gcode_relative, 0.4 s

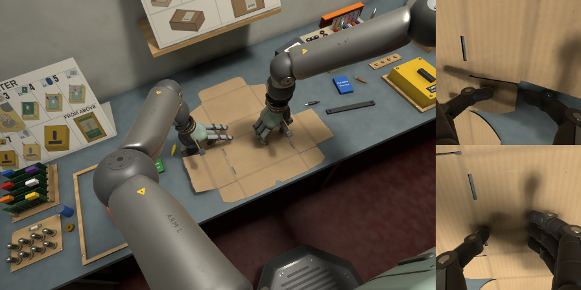R 581 -44 20, 1 1 -100, 0 100 1, 54, tips 0 -37 145, 23 35 146, 0 35 147, -23 36 146. L 642 197 5, -1 -19 -98, 0 98 -19, 36, tips 0 28 128, 23 -102 129, 0 -26 131, -23 -102 129. Base. Camera 179 243 763, 51 -11 -85, -38 -92 -11

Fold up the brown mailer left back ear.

T1 G91 G1 X-0.2 Y0.4 Z0.2 A0.0 B0.0 C0.0 S56.1
T2 G91 G1 X0.0 Y-14.4 Z1.5 A0.0 B0.0 C0.0 S36.1
